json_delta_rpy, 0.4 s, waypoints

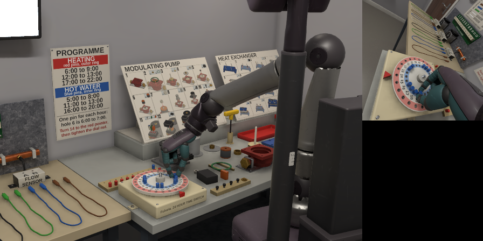R 296 285 70, 0 0 -100, 17 99 0, 0, tips 15 37 124, 16 57 126, 7 45 63, -10 43 56, -22 42 51. Base. Camera -823 703 585, 89 -35 -28, -36 -93 1

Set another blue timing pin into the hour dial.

{"arm": {"position": {"x": -0.2, "y": 0.2, "z": -3.1}, "rotation": {"roll": 0.0, "pitch": 0.2, "yaw": -0.2}, "thumb": {"thumb_x": 2.0, "thumb_y": 11.5, "thumb_z": -3.3}, "index": {"index_x": 2.0, "index_y": -12.0, "index_z": -5.0}, "middle": {"middle_x": 0.0, "middle_y": 0.0, "middle_z": -0.1}, "ring": {"ring_x": 0.2, "ring_y": -0.2, "ring_z": 0.3}, "little": {"little_x": 0.6, "little_y": -0.4, "little_z": 0.2}}, "base": {"forward": -0.3, "left": 0.2, "turn_left": 0.0}}
